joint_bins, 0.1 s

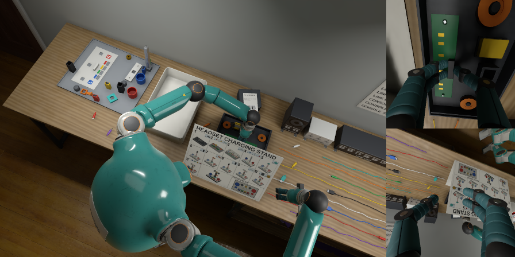R joints 117 87 -85 98 -61 80 63, 495 -275 331, 14 29 -95, -89 46 0, 46, tips 0 -32 145, 12 31 147, -12 31 146. L joints 97 34 -91 63 -81 71 90, 569 85 30, -4 -2 -100, 75 66 -4, 7, tips 0 13 145, 12 -11 146, -12 -11 146. Torso joints 456. Base. Camera -16 -301 1492, 24 34 -91, 88 -47 6

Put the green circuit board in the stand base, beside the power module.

128 128 128 128 128 128 128 94 128 128 128 128 128 128 128 128 128 128 128 128 128 128 128 128 0 128 128 128 128 128 128 128 128 128 128 128 128 128
